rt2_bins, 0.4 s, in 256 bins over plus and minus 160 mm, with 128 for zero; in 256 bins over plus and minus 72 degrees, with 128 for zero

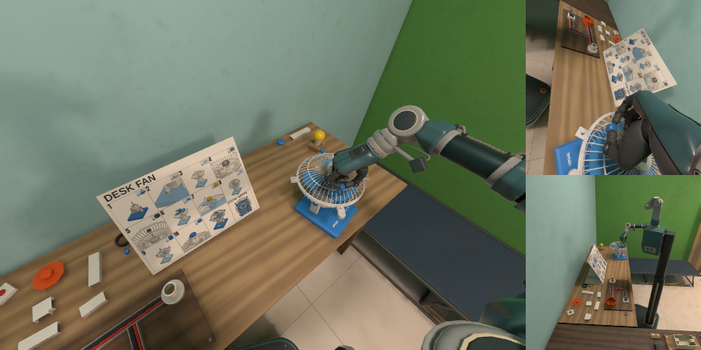R 452 -307 244, -3 1 -100, 15 99 1, 3, tips 18 34 106, 18 60 107, 7 45 62, -10 43 56, -22 42 51. Base. Camera 130 -21 722, 65 -12 -75, -19 -98 0

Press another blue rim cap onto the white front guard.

0 124 127 125 128 127 128 255 128 128 128 128 128 128 128 128 128 128 128 128 128 128 128 128 128 128
